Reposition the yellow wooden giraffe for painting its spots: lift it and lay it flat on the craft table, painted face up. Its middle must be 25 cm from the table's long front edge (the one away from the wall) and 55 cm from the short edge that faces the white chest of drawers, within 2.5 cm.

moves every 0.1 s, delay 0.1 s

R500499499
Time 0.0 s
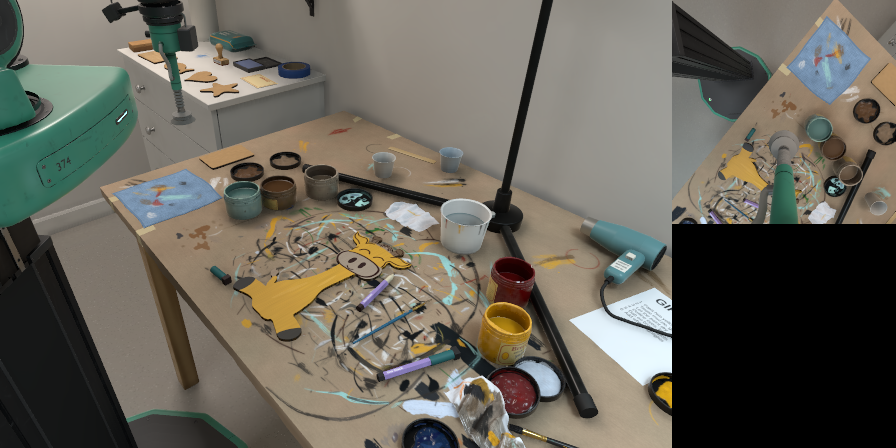C535 R430590461500600499511501599040e414461411

R503501497
R508503493
R516507486
R523511481
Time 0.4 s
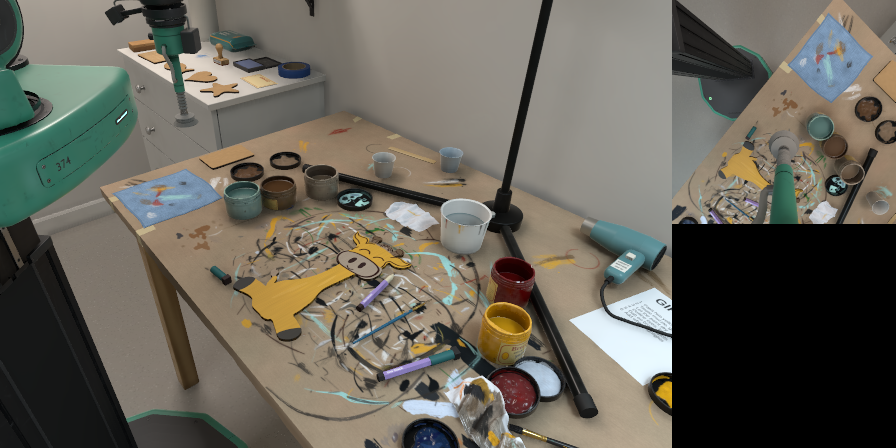C535 R431590460500600499511501599040e415461411

R530516476
R535519473
R537522471
R537524471
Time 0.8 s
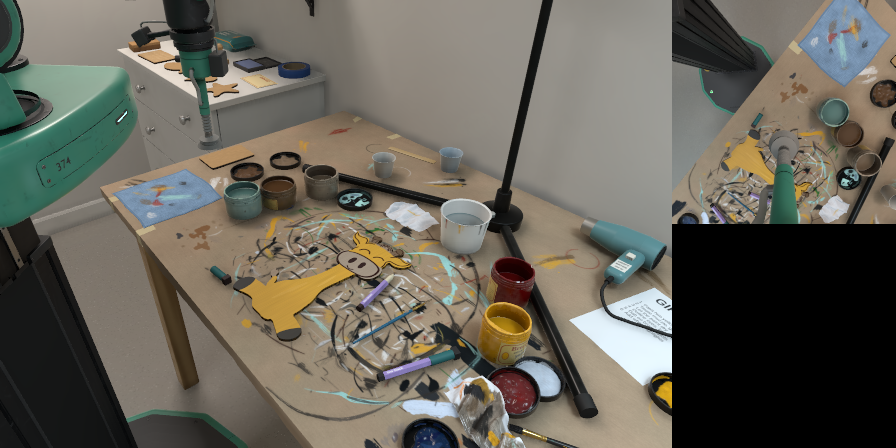C535 R443597450499600500511501599040e422463410

R535525472
R535526472
R534528472
R534529473
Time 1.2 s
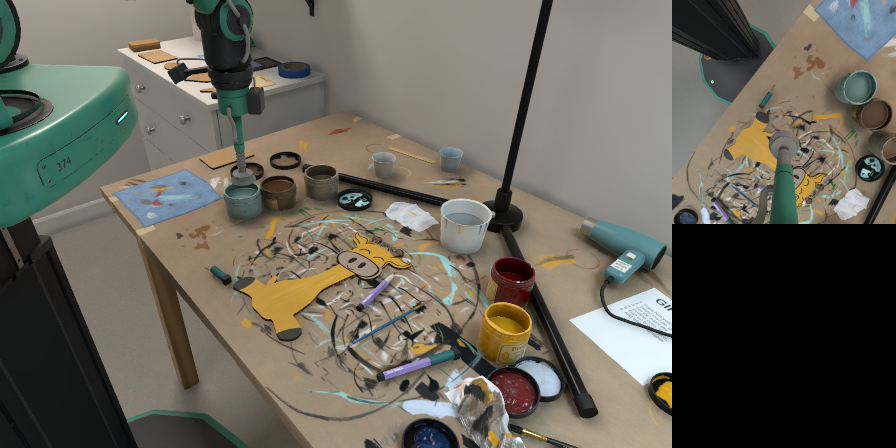C535 R460610437499600500511500599040e434469410

R532530475
R531532476
R529535477
R526538478
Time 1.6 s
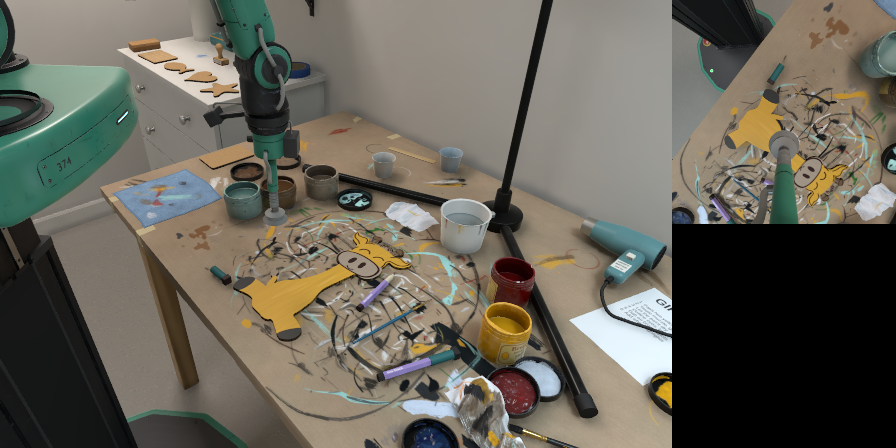C535 R474624426499600500511500599040e448480409

R520538482
R515535487
R509529492
R504520496
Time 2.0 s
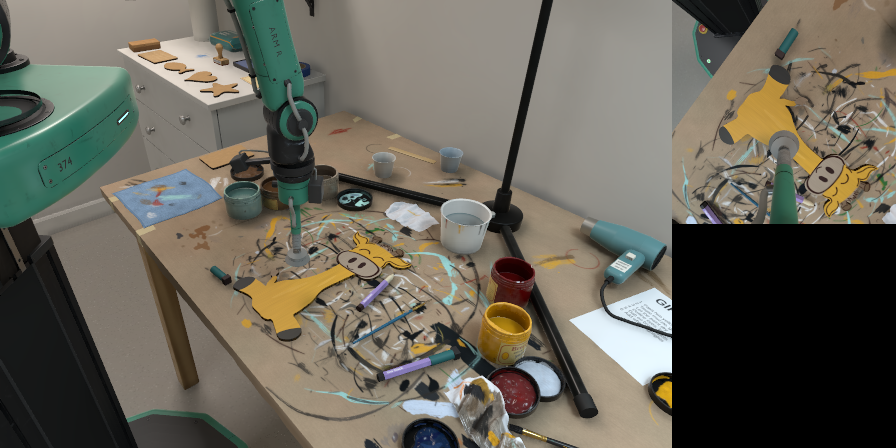C535 R483640419499600500511501599040e460495407

R500511498
R499504499501500499500
hold
hold
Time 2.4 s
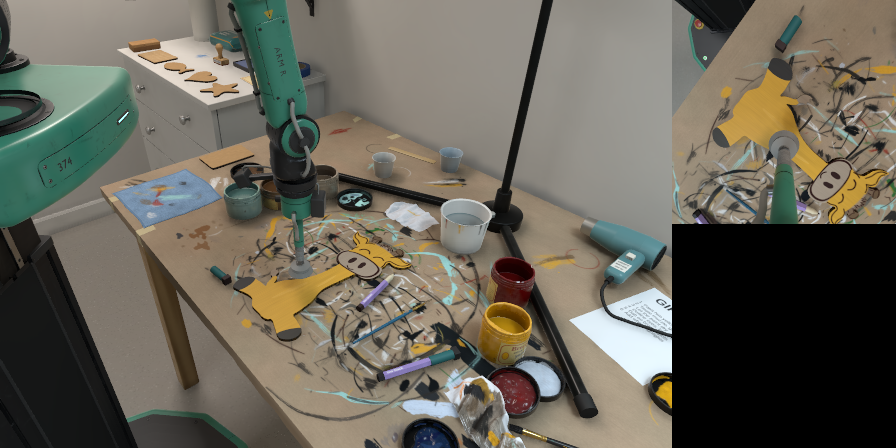C535 R483645418500600500511500599040e463500407

hold
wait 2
R499498499
hold
hold
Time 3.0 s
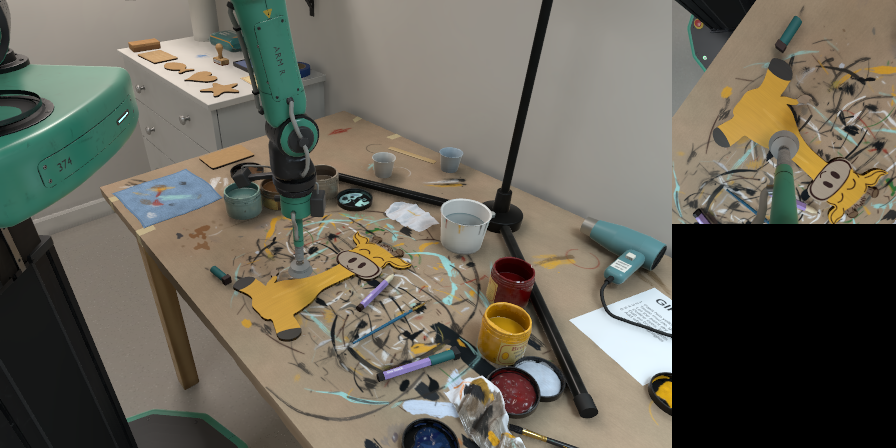C535 R483644418500600500511500599040e463500407

R499500499500500500460
R498504497
R498509496
R498515495
R498519495
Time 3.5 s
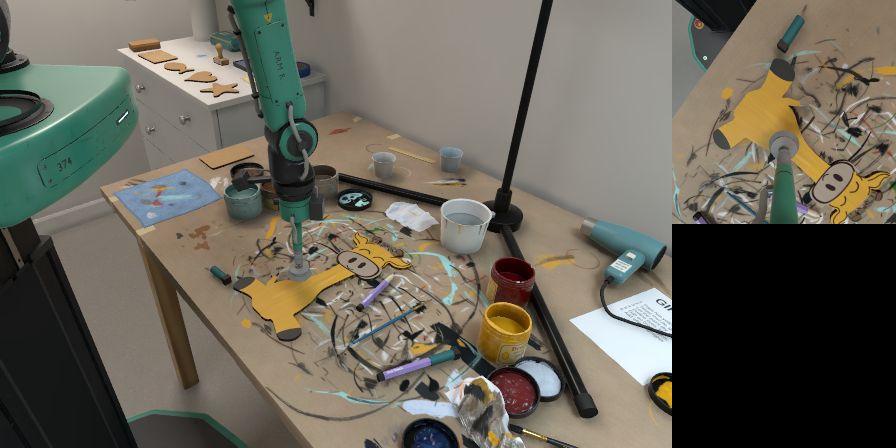C535 R483646418500600500511500599000e463501407

R498518497
R498515498
R499511499
R499508499
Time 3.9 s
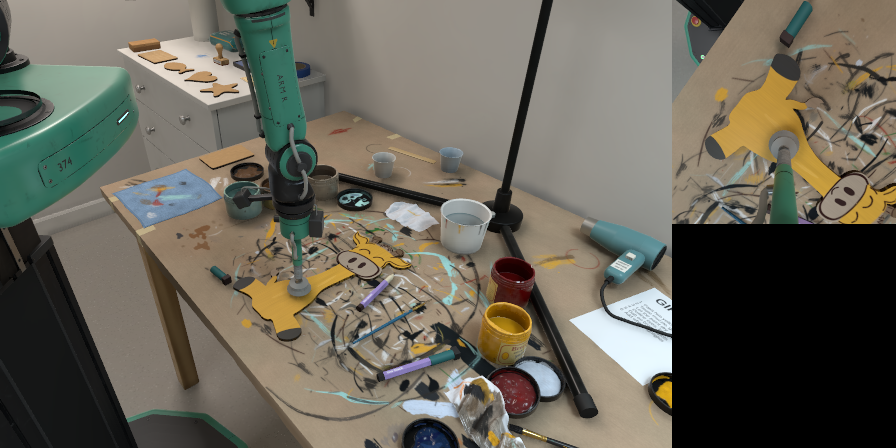C535 R482654417500600500511500599000e465508407

R499505499
hold
hold
R499500499
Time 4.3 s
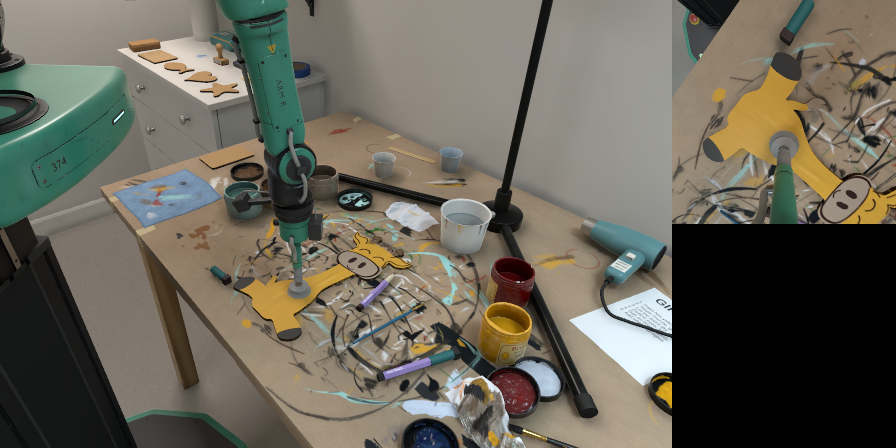C535 R482655416500600500511500599000e466510408

R499494499
R500483499
R501473500
R501470499
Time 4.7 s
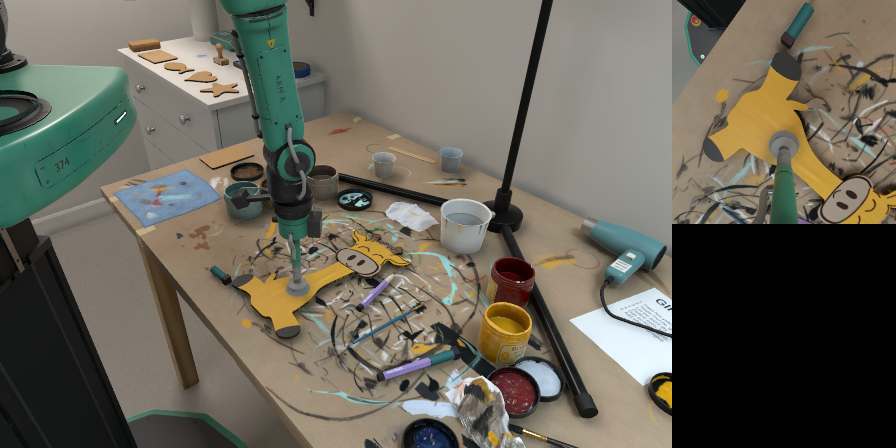C535 R482652416500600500511500599000e465507407

R501472499
R501478499
R501485500
R501492500
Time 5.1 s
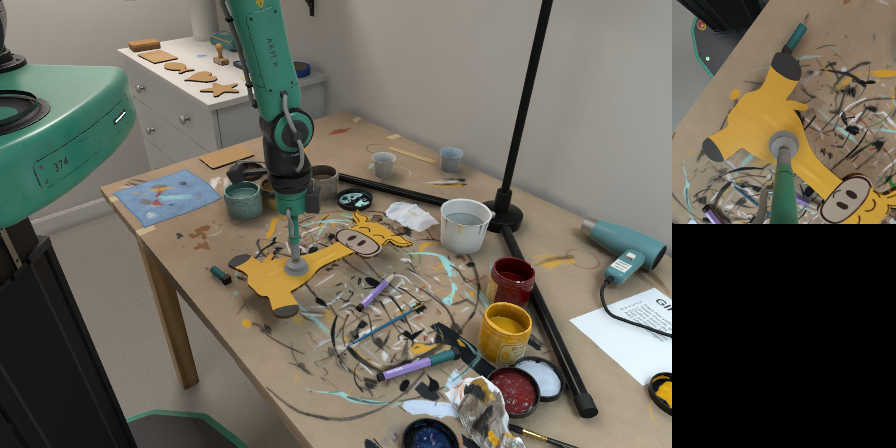C535 R482641416500600500511500599000e461496405

hold
hold
hold
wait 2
R502501499
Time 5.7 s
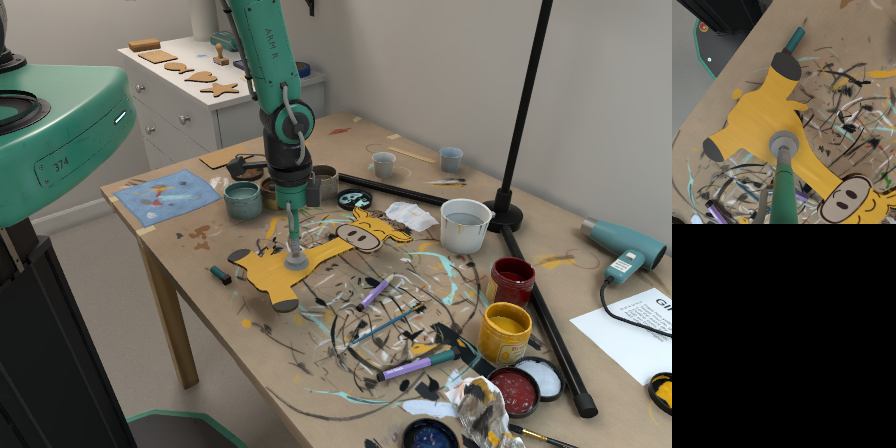C535 R482638416500600500511500599000e461494405

hold
hold
hold
R498500506
R494500513
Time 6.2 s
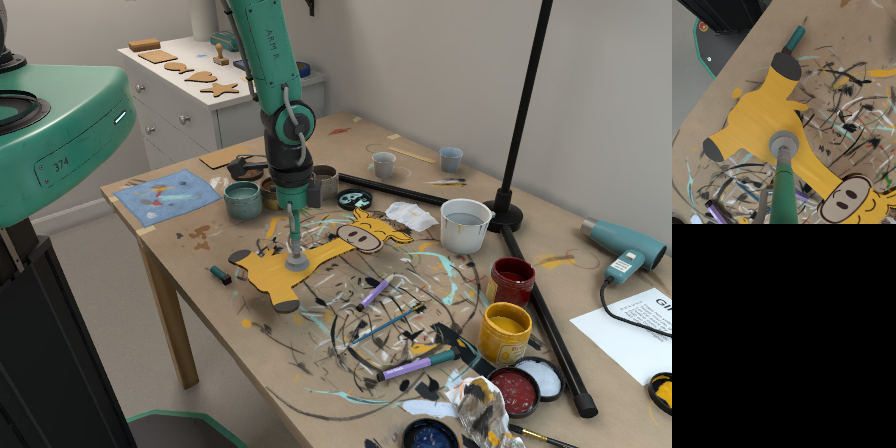C535 R482639416500600500511500599000e461495405

R488500523
R483501531
R482506535
R482512533
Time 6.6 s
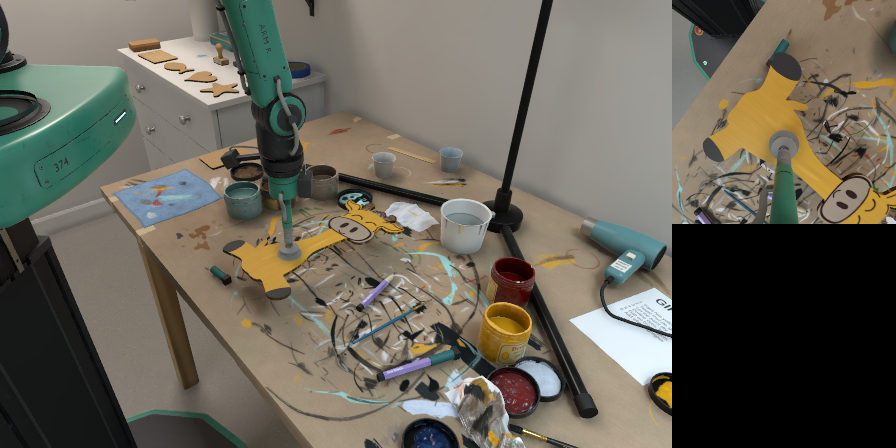C535 R477639426500600500511500599000e457495412

R488523523
R494531511
R498528503
R501520500
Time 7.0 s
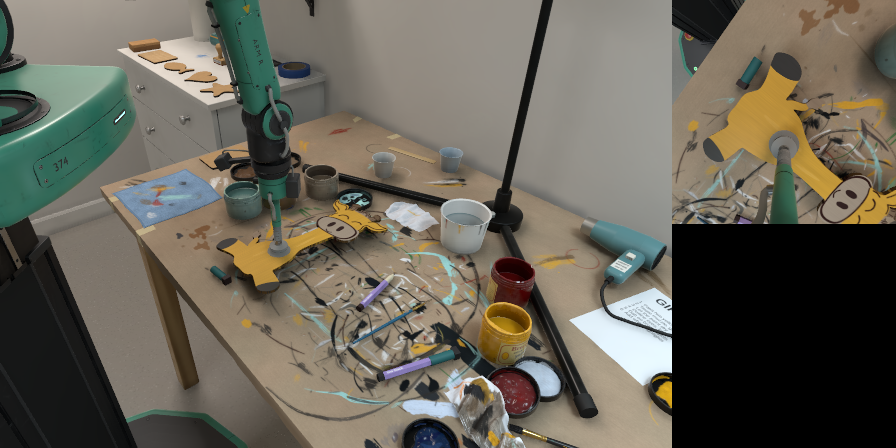C535 R472646436500600499511501599000e455504421

R501514499
R500510499
R501505500
hold
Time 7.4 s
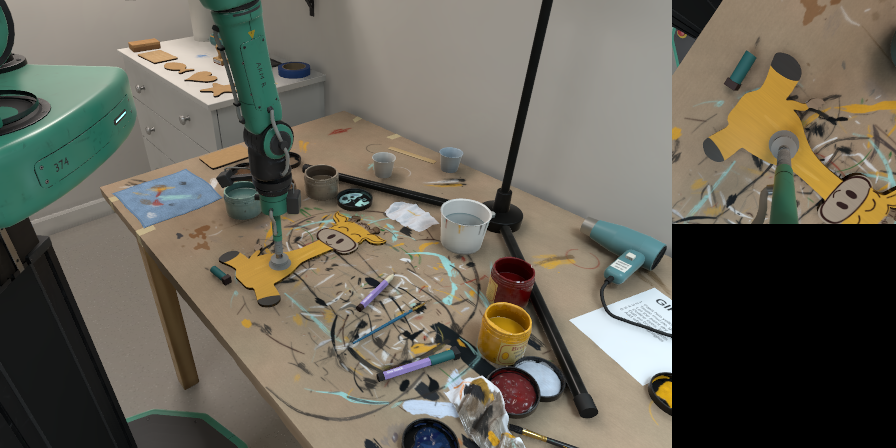C535 R472655437500600500511500599000e456510422

hold
R500503499500500500530
hold
hold
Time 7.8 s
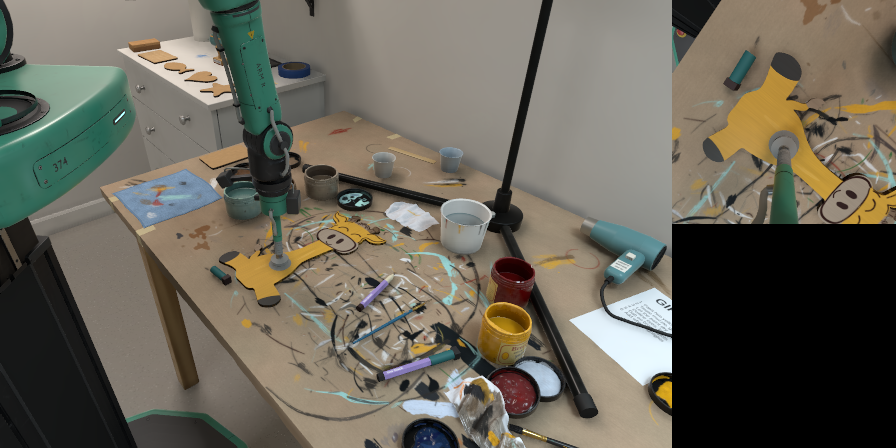C535 R472655437500600500511500599000e456510422

hold
R500496499
R499491498
R499485498
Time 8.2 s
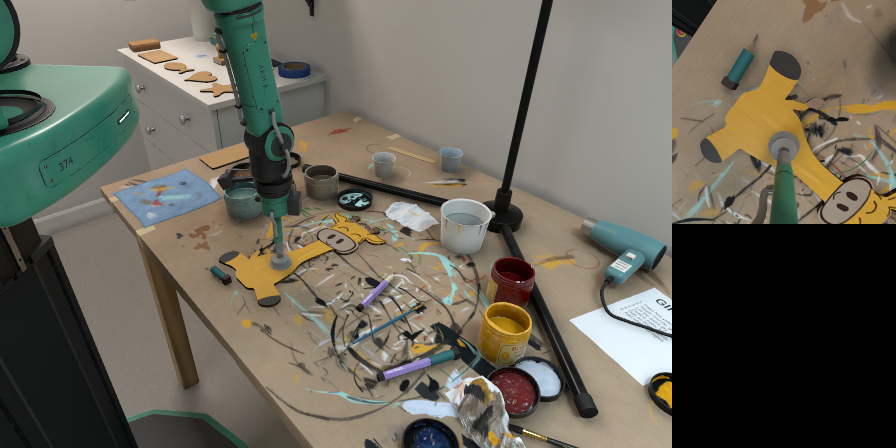C535 R472656437500600500511500599040e456510422

R498478498
R497471498
R495464496
R493460494
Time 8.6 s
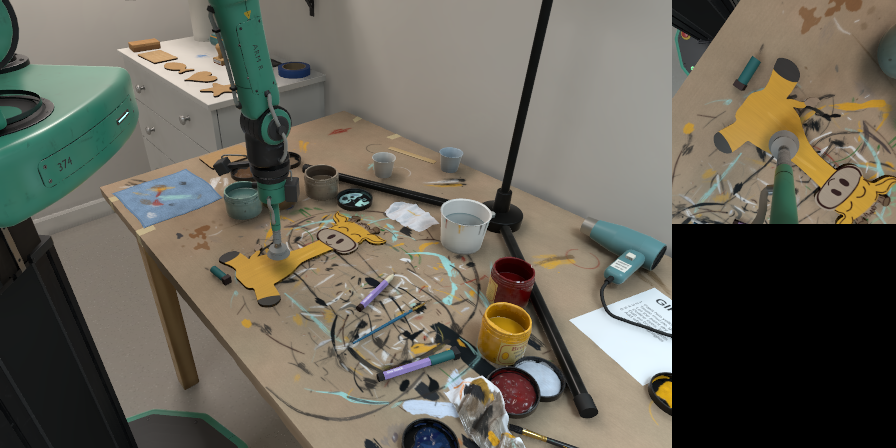C535 R471647436500600500511500599040e454502421

R490461492
R488465491
R488472491
R489479492
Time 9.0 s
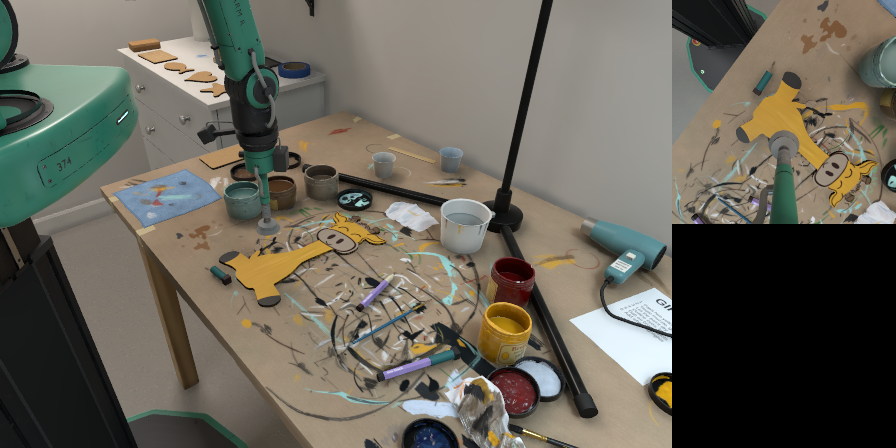C535 R467630433501600500511500599040e448486415

R492486493
R495492495
hold
hold
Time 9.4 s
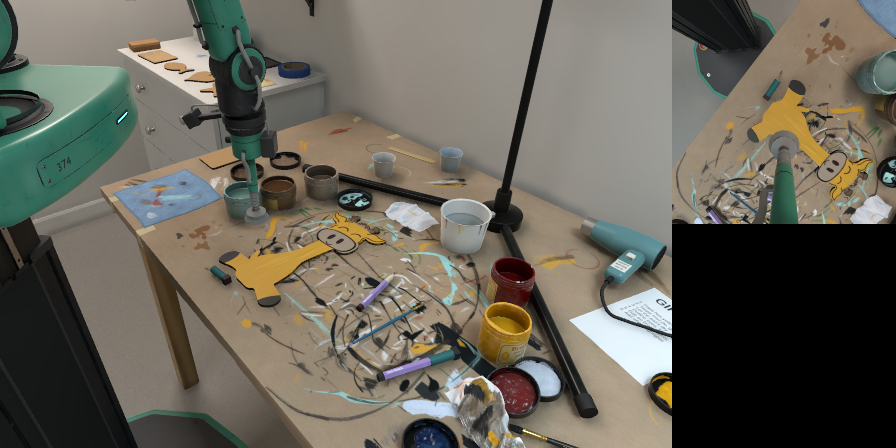C535 R464624431500600500511500599040e444480412

hold
hold
hold
R499499499
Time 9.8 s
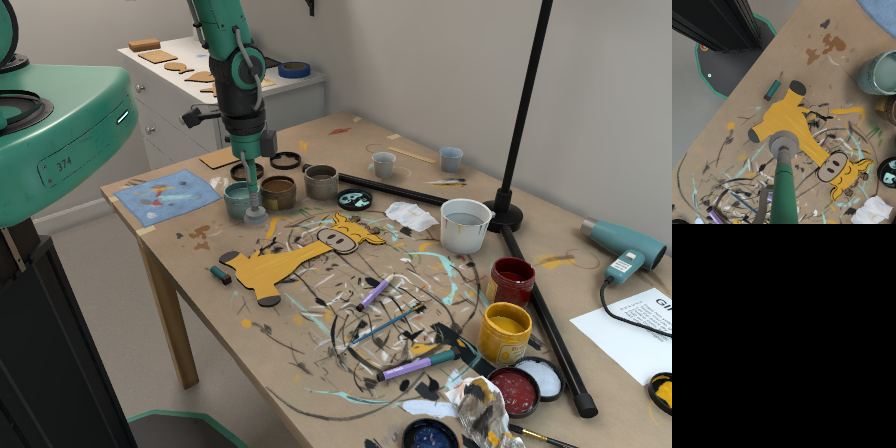C535 R464624431500600500511500599040e444480413

hold
R499499499
hold
hold
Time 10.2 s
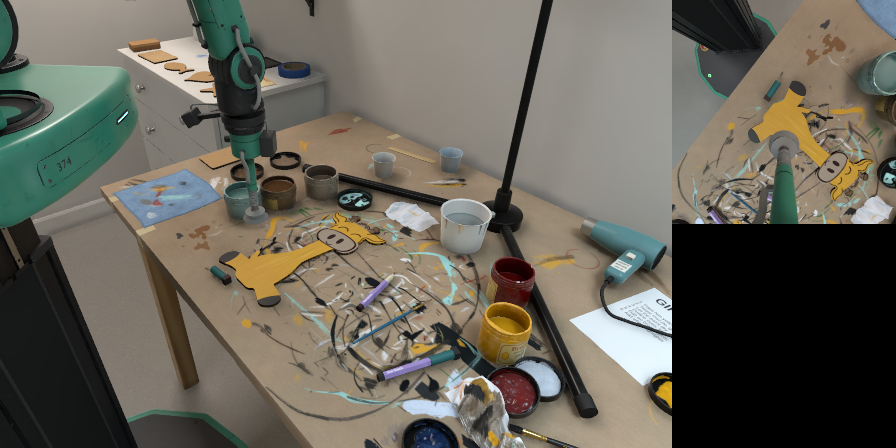C535 R463623431500600500511500599040e444480412

hold
hold
hold
hold
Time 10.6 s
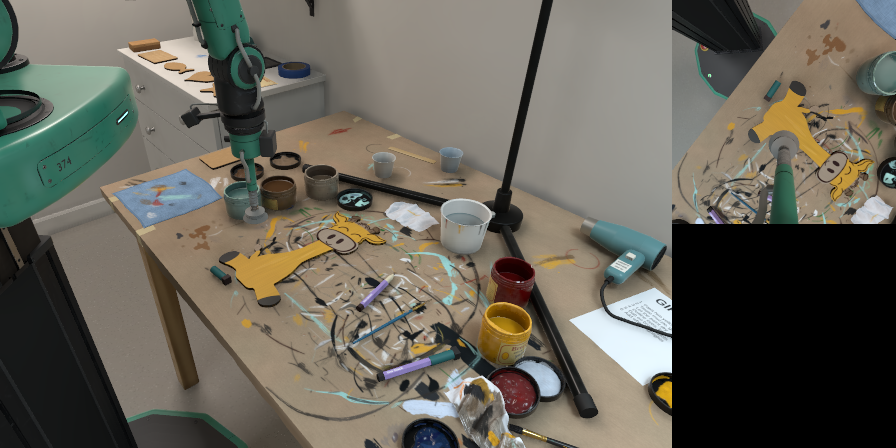C535 R463623431500600500511500599040e444480412

done
